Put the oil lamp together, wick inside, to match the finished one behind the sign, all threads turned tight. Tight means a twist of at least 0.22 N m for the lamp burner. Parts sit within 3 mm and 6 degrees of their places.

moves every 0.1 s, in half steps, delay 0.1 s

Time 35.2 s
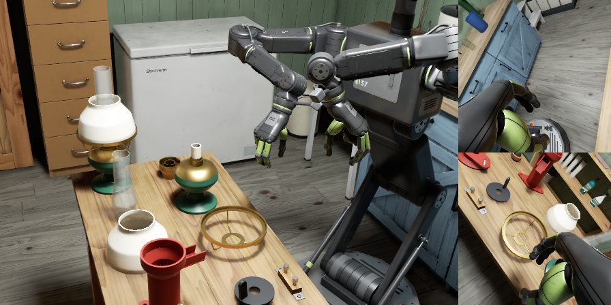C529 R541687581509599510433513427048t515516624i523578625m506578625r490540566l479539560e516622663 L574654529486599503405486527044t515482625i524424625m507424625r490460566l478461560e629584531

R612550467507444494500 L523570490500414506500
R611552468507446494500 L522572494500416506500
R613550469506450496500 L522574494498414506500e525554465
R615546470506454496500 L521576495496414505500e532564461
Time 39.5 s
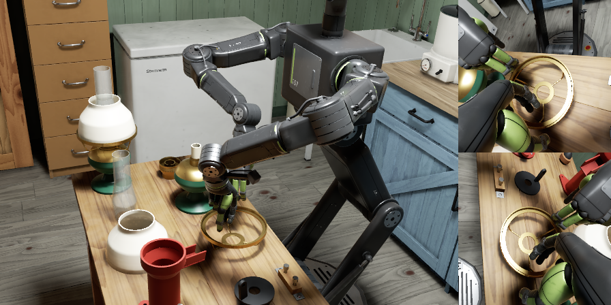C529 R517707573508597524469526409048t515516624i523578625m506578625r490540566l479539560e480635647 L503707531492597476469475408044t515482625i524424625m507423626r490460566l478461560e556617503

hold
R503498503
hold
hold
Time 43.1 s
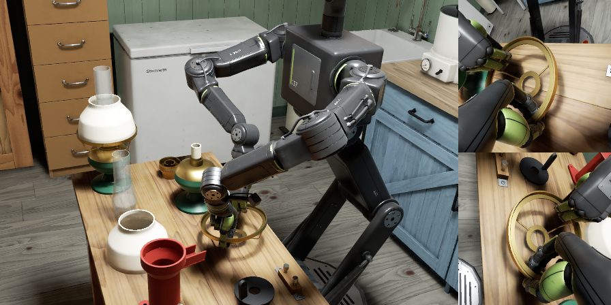C529 R516722572508597524469526409007t515532624i523553625m506554625r490540565l479539558e482644646 L504721530491596475469473409000t515462623i523449624m506452623r490460561l479460556e555626504

R502438501i499495498r500500497 L502438505l500499498
R500452500t500510497l501500498 L502452505t500490497m500503499r500499498l500499498
R498472499m500498499r500500497l500500498 L502474505l500499498
Rl500500498 Lt500489496r499499498
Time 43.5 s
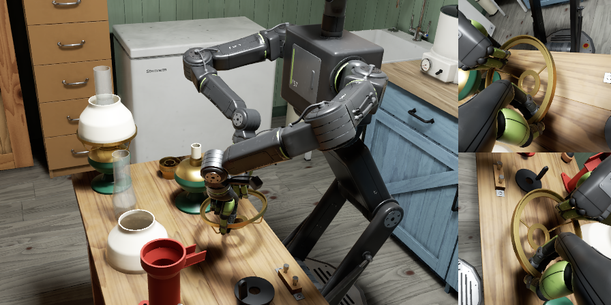C529 R517710572508597524469526408000t515537624i523549623m506549623r490540561l479540555e481637646 L504710529491596475469473409000t515462624i522450624m506453623r491460558l479459553e558619502

Rt500510497r500501497l500500498 Lr499499499l500499499
Rl500501498
R499492504 L501494509r500498499
R494482509m500498500r499501499 L496482516t499489496
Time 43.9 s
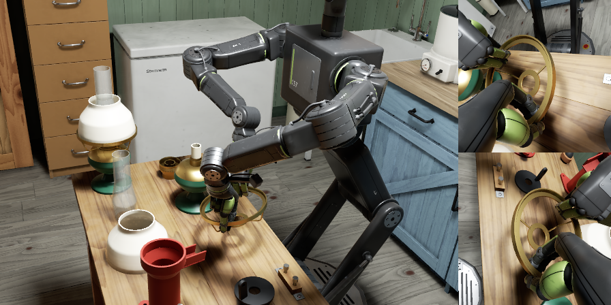C529 R516709572508597525469526409000t515537624i523549623m506548623r491540558l479540552e481636646 L504709529491596475469473409000t515462624i523450624m506453624r490459557l478458551e559619502

R489464517l500501499 L489464523
R482440525500502500500m500498499r500501499 L478442534500502500500
R476422534500504500500i500498500m500499499r500501499l500501499 L471424542500504500500
R475412537500504500500 L467412547500506500500
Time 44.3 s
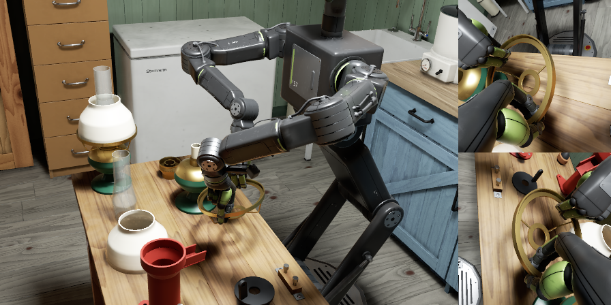C529 R514702575509597524468526409000t515537624i523549623m506548623r490541557l478541551e478632650 L501702533491596475469473409000t515462623i523450624m506453624r490457556l478458551e557616503

R472408538499506502500r500502499 L466410549501506498500
R472410538500506500500i499497499 L464412548501506498500e463456533
R471414542502506501500 L462416552500506500500i500502500e460462536
R468418548502506501500t500510497 L458418559500508500500t499490497e458466541
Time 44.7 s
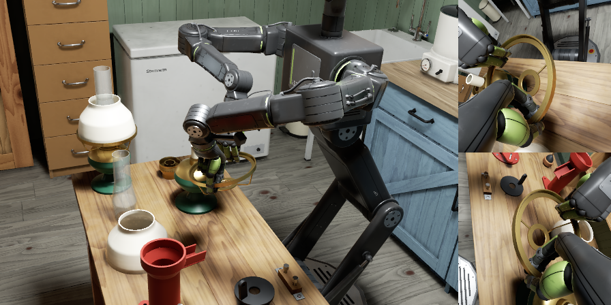C529 R509684583509597524464525410000t515537624i523549624m506548623r490543556l478542551e476620661 L494684542491597476465474410000t515462623i523450624m506453624r490457556l478458551e551607508

R465426555500506500500 L457428567500506500500
R464436565500504500500 L455438577500506500500
R463450573500504500500 L454450583500506500500t499489497m499503499
R460466579500506500500 L453466591500506500500t499488496
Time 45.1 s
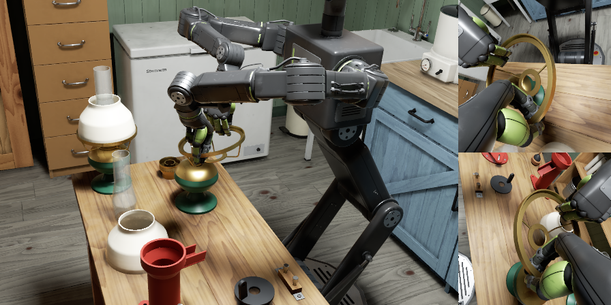C529 R502669594510597523460525412000t515537624i523549624m506548623r490543556l478542551e475611676 L484669554490597476461474412000t515462624i523450625m506454624r490457556l478458551e542601517

R459482583 L455484594500506500500m500504498
R460500581500504500500 L456502590m500504498
R464512570 L462512580502504501500
R475514548502502501500 L475514559
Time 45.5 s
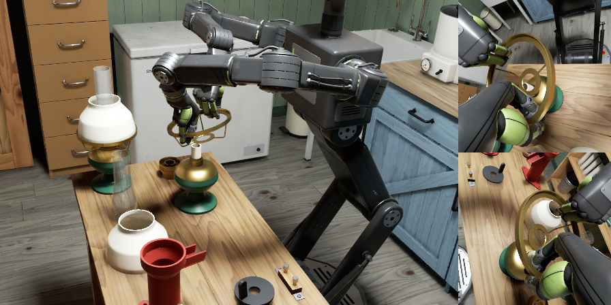C529 R493665612511597522457525413000t515537624i523549624m506548623r490543556l478542551e479612697 L474665572489596476457474413000t514462624i523450625m506454624r490457556l478458551e531601532

R485510526t500511497 L487510534
R495504507 L497506514t499488496
hold
L505498504
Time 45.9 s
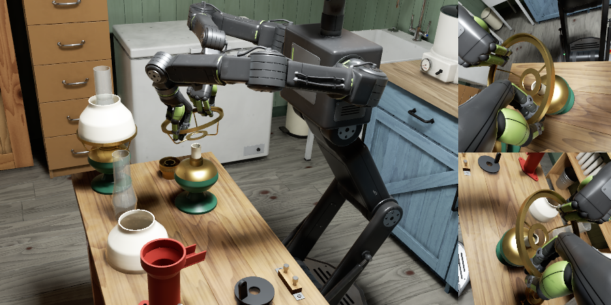C529 R489668620511597523456526414000t515537624i523549624m506548623r490543556l478542551e481615705 L469668580489597477456474414000t514462624i523450625m506454624r490457556l478458551e526604539

hold
R501498498501500503500 L504498506501500503500
R504502495503500510500 L507500503505500510500
R508506490506500517500 L510504497508500518500
